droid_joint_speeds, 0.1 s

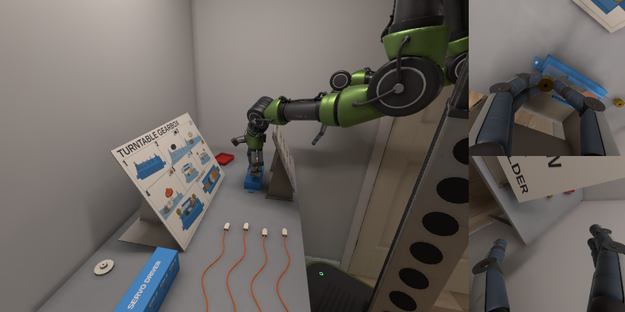R joints -15 -31 119 0 -83 0, 357 -147 182, 68 19 -71, 68 18 71, 126, tips 0 -75 146, 12 74 147, -12 74 147. L joints -4 -15 95 27 -48 136, 400 160 84, -2 -1 -100, 82 -58 -1, 15, tips 0 17 145, 12 -15 146, -12 -15 146. Torso joints 837. Base. Camera -22 749 443, 61 -69 -39, -75 -66 1

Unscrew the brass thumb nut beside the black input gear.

[0.01, 0.00, 0.00, 0.00, 0.00, -0.01, 0.00, 0.000, 0.000, 0.000, 0.000, 0.000, 0.000, 0.000, 0.000, 0.000, 0.00, 0.00, 0.00, 0.00, 0.00, 0.01, 1.00, 0.000, 0.000, 0.000, 0.000, 0.000, 0.000, 0.000, 0.000, 0.000, 0.000, 0.000, 0.000, 0.00]
